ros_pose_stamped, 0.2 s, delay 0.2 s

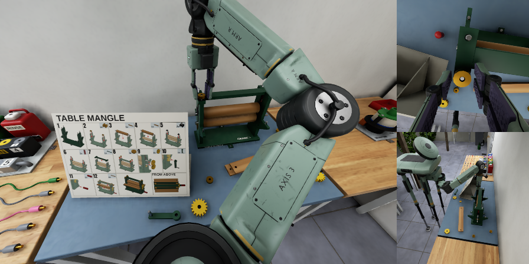R 690 -111 275, 0 0 -100, 14 -99 0, 36. Base. Camera 237 -15 514, 72 -13 -68, -18 -98 0
pose: {position: {x: 0.6905, y: -0.1107, z: 0.2750}, orientation: {x: -0.997, y: -0.071, z: 0.000, w: 0.000}}
gripper: {position: 0.0359}
base: {forward: 0.0000, left: 0.0000, turn_left: 0.000}

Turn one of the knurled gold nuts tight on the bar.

pose: {position: {x: 0.6904, y: -0.1107, z: 0.2748}, orientation: {x: -0.872, y: -0.489, z: 0.000, w: 0.001}}
